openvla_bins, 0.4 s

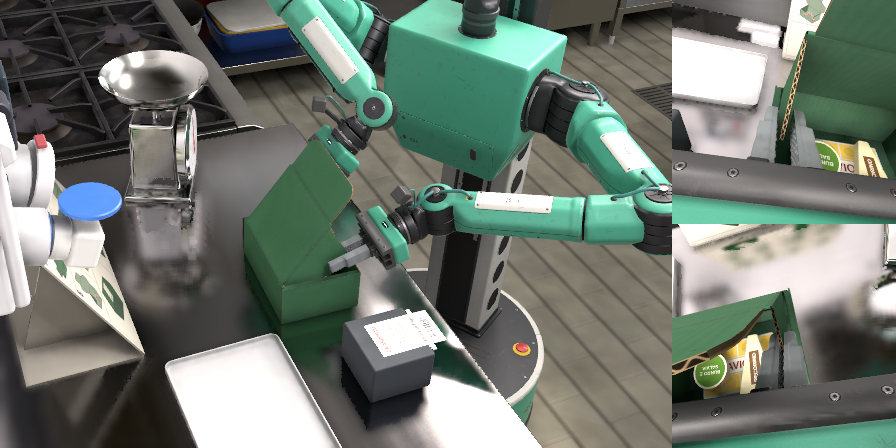R -74 -67 1711, -72 68 17, -34 -55 76, 2. L -5 63 1586, -89 42 -15, -40 -58 71, 13. Base. Camera 1115, 5 -80 -60

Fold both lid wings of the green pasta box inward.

128 128 128 128 128 128 0 127 131 129 121 118 141 31 128 128 128
